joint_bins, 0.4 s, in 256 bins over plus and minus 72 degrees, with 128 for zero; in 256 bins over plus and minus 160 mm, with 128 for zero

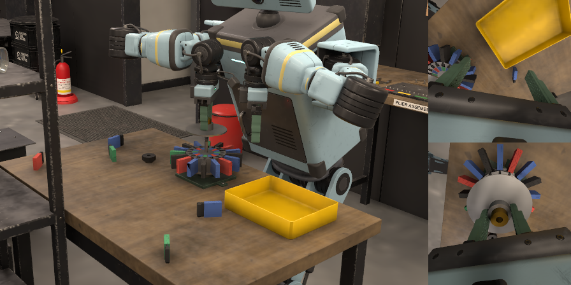R joints 119 18 -86 129 98 -91 -17, 294 -32 167, 0 0 -100, 79 61 0, 39. L joints 114 50 -72 140 105 -101 48, 309 188 205, 0 0 -100, 69 73 0, 103. Torso joints 443. Base. Camera 1363 1268 682, -61 -72 -32, -77 64 2

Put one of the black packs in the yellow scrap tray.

127 140 130 125 129 125 112 67 127 108 119 133 120 135 151 80 129 128 128 128
